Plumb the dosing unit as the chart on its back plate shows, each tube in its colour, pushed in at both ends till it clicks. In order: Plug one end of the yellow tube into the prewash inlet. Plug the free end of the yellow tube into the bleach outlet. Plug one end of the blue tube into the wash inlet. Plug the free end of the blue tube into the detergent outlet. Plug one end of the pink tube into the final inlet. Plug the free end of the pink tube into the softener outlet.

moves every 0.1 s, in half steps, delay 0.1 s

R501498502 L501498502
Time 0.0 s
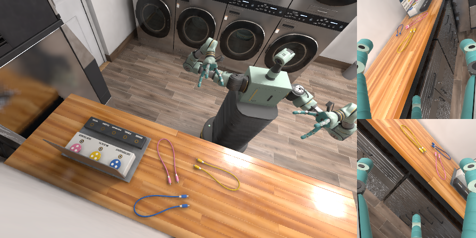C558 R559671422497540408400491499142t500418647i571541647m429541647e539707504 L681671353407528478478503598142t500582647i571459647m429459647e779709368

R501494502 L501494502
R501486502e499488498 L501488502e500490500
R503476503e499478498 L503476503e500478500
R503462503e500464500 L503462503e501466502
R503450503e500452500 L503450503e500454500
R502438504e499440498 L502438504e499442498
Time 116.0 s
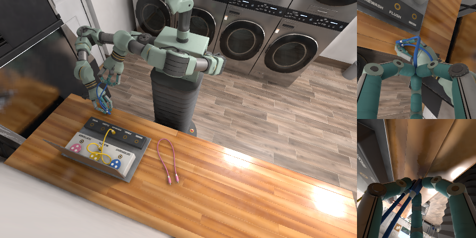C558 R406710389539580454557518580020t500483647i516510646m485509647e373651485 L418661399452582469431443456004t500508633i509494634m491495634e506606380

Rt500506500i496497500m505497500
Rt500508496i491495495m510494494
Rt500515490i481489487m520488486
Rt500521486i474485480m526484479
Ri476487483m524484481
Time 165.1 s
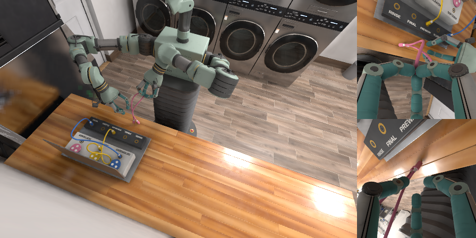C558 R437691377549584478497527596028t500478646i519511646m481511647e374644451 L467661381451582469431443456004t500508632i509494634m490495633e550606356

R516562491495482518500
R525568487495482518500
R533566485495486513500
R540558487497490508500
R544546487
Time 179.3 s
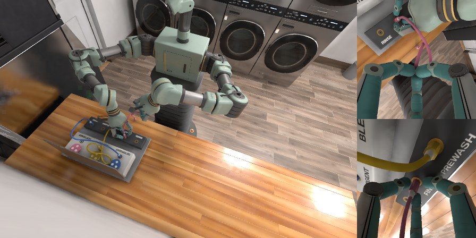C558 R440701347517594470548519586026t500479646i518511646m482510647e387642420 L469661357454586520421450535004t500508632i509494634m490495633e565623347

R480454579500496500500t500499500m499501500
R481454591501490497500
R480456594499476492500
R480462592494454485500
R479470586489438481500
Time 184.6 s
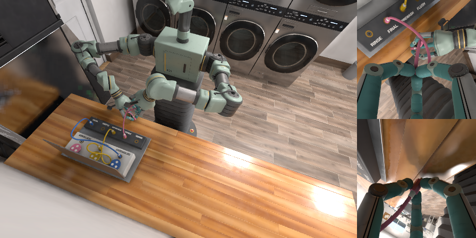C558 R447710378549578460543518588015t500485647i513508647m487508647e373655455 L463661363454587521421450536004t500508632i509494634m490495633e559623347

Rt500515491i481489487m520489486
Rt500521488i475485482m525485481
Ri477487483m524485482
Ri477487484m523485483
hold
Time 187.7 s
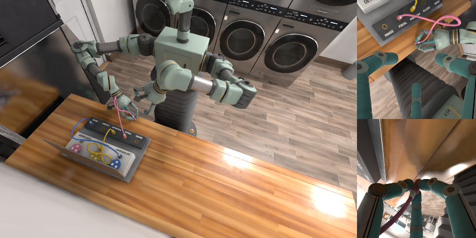C558 R447709378549578460543518589010t500486645i510506645m489506645e373654454 L479643357454588511415453522066t500541643i536479643m465480643e576610353

R499392503506502508500i479487485 L614486487492418497500
R483376501507502510500 L613494489492416501500
R460370494508502514500e503430492 L612496490490416507500
R434382485511502515500e505430496 L605498491491420510500
R412394480512502517500 L594498491491426515500
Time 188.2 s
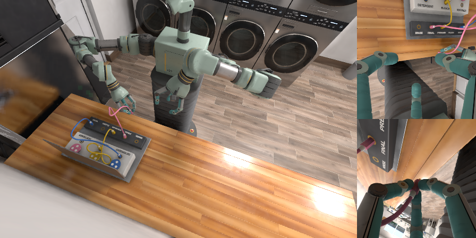C558 R443688378543583463543518589010t500486645i510506645m489506645e373643454 L502641353457588481415453475066t500541643i536479643m465480643e597605360

R396410474514502516500 L582500492492438517500
R389420471512502517500 L567498494493450514500
R382428467512502517500m521483484 L549498496494464511500
R381434463512502517500 L528498499
R377444458512502517500 L513498501
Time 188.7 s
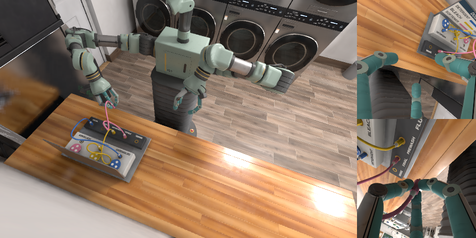C558 R424673373534589469542515589010t500486645i510506645m489506645e374635453 L515641351460583461434444450066t500541643i536479643m465480643e607606365

R374454453512502517500
R374466448510502517500
R374478442510502517500
R380496437507502516500
R386518430508502514500
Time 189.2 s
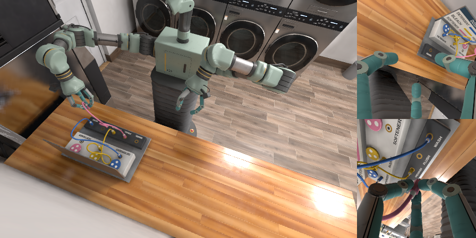C558 R398665363523594477542512590010t500486645i510506645m489506645e378627445 L517641351460582459437443448066t500541643i536479643m465480643e608607366

R405546428506502513500
R429576429504502509500t500520488m521482483
R462600429
R495610430500502504500
R524598430
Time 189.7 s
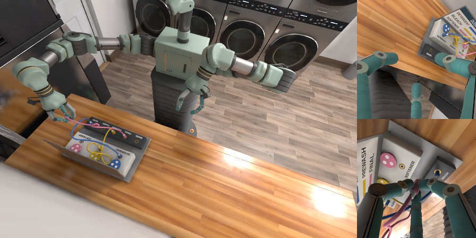C558 R379677347516597481542511590010t500486645i510506645m489506645e385630426 L517641351460582459437443448066t500541643i536479643m465480643e608606366

R547572433
R557544440
R554522450t500519489i477487483m524486482
R542510466
hold
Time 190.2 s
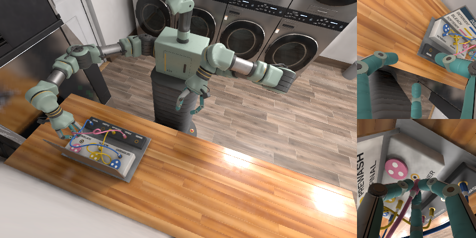C558 R387690334515597481542511590009t500486645i510506645m489507645e391636415 L517641351460582459437443448066t500541643i536479643m465480643e608606366

hold
hold
hold
R503496501
hold
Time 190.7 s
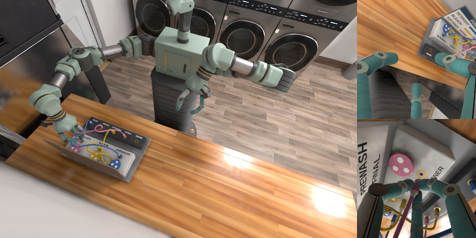C558 R389690333515597480542511590009t500487645i510506645m490507645e391636414 L517641351460582459437443448066t500541643i536479643m465480643e608606366

hold
R502506505496500500500
R501514508491500500500
R500518511488500499500
R500516511488500499500
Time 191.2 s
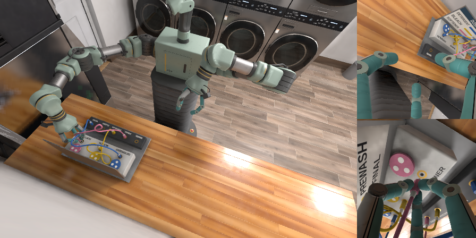C558 R389692333515596478542514590009t500487645i510506645m490507645e389638417 L517641351460582459437443448066t500541643i536479643m465480643e608606366

R501516508
R502514505
R503512503
R503512503
R503510503
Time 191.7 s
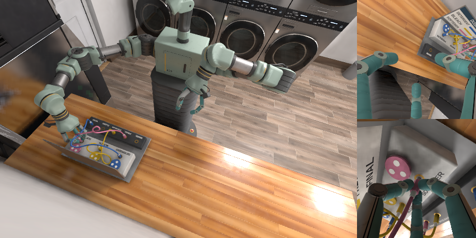C558 R389695333516595474542517589009t500487645i510505645m490507645e387640420 L517641351460582459437443448066t500541643i536479643m465480643e608606366

hold
hold
hold
R501508502t500522487i473485479m527483479
R501512502t500527482i468482471m533480471
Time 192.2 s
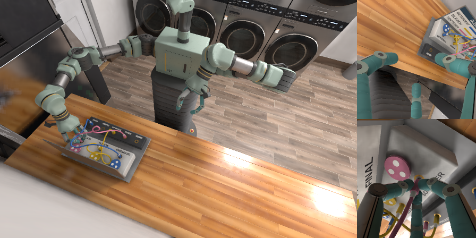C558 R389695333516595473542518589009t500487645i510505645m490507645e387641420 L517641351460582459437443448066t500541643i536479643m465480643e608607366

R502516504t500528481i467482469m533480469
R503522503
R503526503m533479469
R503532501
R503538501
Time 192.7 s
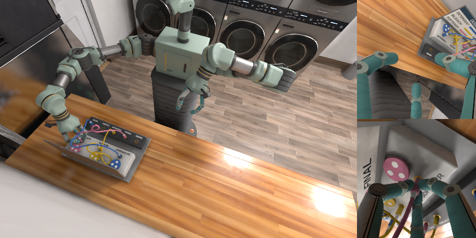C558 R389696334516595473542518589008t500487644i510505645m491507645e387642420 L517640351460582459437443448066t500541643i536479643m465480643e608607366

R503542501
R503536501
hold
hold
hold
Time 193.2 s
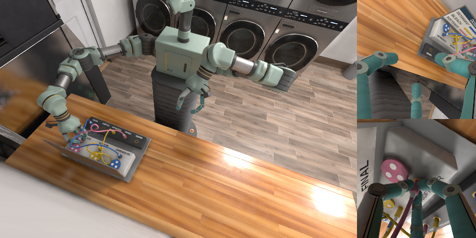C558 R389697334516595472543519589008t500487645i510505644m490507644e387642420 L517640352460582459437443448066t500541643i536479643m465480643e608607366

R504520500
R504508500
R504498500
R504490500
R505490502
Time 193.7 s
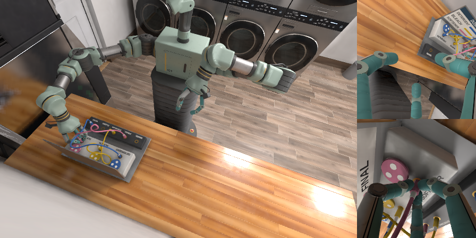C558 R389697334516595474542517589008t500487644i510505644m491507644e387642419 L517641351460582459437443448066t500541643i536479643m465480643e608607366

R505490502
hold
hold
Rt500525484i470484474m529481474
R505490502t500512493i484491488m515489488
Rt500496500i502502499m497500499
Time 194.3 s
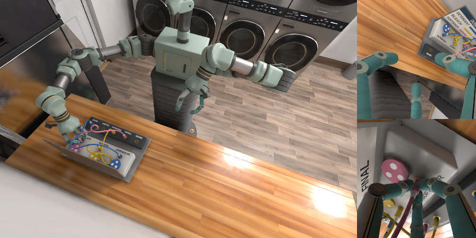C558 R389697334516595474542517589009t500487645i511505645m491507644e387641420 L517641351460582459437443448066t500541643i536479643m465480643e608606366

Rt500491502i509506502m490504502
Rt500490502i510507502m488504502
Ri509506503m489504503
Rt500497501i503503501m492503502
Rt500501500i500501500m495502501
